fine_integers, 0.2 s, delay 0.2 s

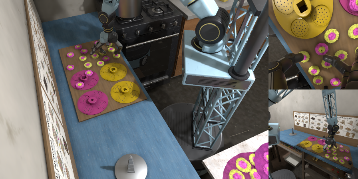R 636 -175 62, 3 1 -100, 99 10 3, 55, tips 0 -40 163, 30 125 157, 0 38 166, -30 124 157. Base. Camera 294 915 947, 11 -66 -75, -99 -15 -1
63632,-17470,6169,20958,23164,384,5492,0,-3989,16335,3034,12491,15667,0,3833,16573,-3034,12425,15745,0,0,0

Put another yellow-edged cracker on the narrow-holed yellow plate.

65790,-25744,5805,20896,23299,279,5623,0,-4042,16301,3034,12482,15676,0,3862,16583,-3034,12527,15635,2,0,1
